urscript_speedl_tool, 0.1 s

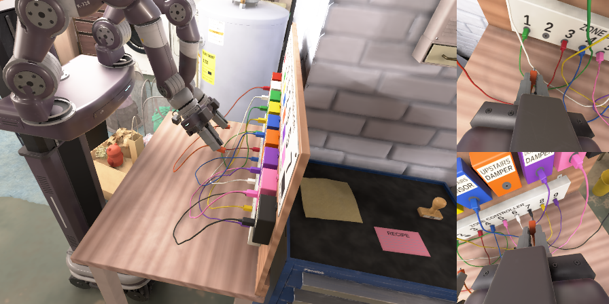R 7 518 669, 65 71 -28, -39 -1 -92, 13. L 35 640 974, 71 70 -3, -5 1 -100, 13. Base. Camera 769, 5 63 77, 100 -8 0

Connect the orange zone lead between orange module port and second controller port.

speedl(in_tool([0.124, -0.065, 0.112, 0.31, 0.03, -0.31]), a=5) # right
rq_move(254) # right
speedl(in_tool([0.097, 0.024, 0.209, -0.18, 0.00, 0.22]), a=5) # left
rq_move(254) # left
set_base([0.000, 0.000, 0.00])
